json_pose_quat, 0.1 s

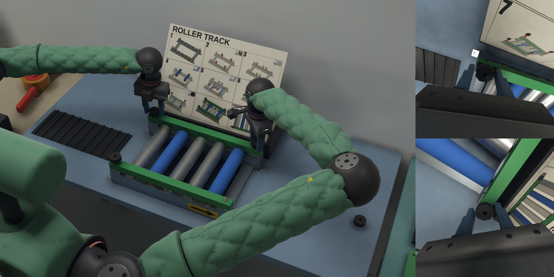R 786 -277 111, 0 0 -100, 71 70 1, 44. L 783 99 111, 0 0 -100, 13 -99 0, 44. Base. Camera -390 -682 1322, 65 32 -69, 43 -90 -1
{"right": {"position": [0.786, -0.277, 0.111], "rotation": [0.001, 0.386, 0.922, 0.002], "gripper": 0.044}, "left": {"position": [0.783, 0.099, 0.111], "rotation": [0.001, -0.998, -0.063, 0.002], "gripper": 0.044}, "base": [0.000, 0.000, 0.000]}

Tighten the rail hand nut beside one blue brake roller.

{"right": {"position": [0.786, -0.277, 0.112]}, "left": {"rotation": [-0.001, -0.997, -0.077, 0.000], "gripper": 0.049}}
